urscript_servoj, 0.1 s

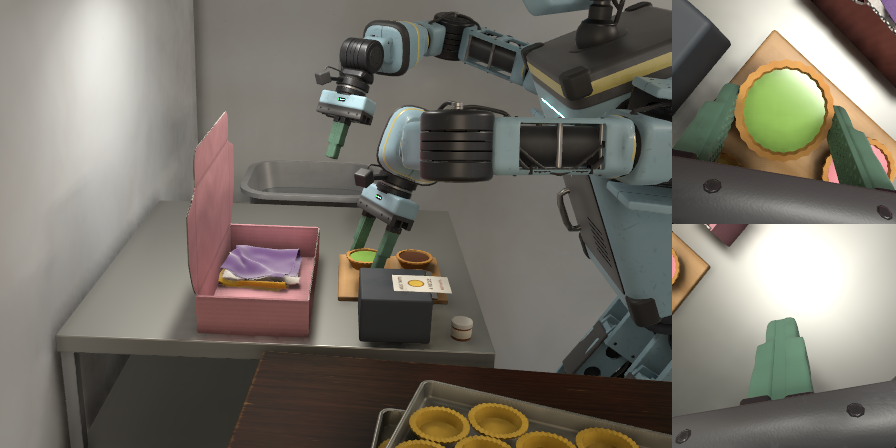R joints 131 49 -106 104 101 -60 -2, 546 -186 173, 25 34 -91, 82 -57 1, 0. L joints 118 24 -106 113 69 -87 122, 474 104 65, 33 19 -93, 50 -87 0, 64. Torso joints 433. Base. Camera 509 1333 580, 2 -94 -35, -100 -3 3
servoj([2.2919, 0.8565, -1.8420, 1.8190, 1.7617, -1.0526, -0.0374]) # right
rq_move(255) # right
servoj([2.0658, 0.4183, -1.8452, 1.9804, 1.2072, -1.5211, 2.1269]) # left
rq_move(106) # left
set_torso([0.433])
set_base([0.000, 0.000, 0.0000])

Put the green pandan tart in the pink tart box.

servoj([2.0888, 0.4321, -1.8215, 1.9819, 1.2371, -1.5377, 2.1027]) # left
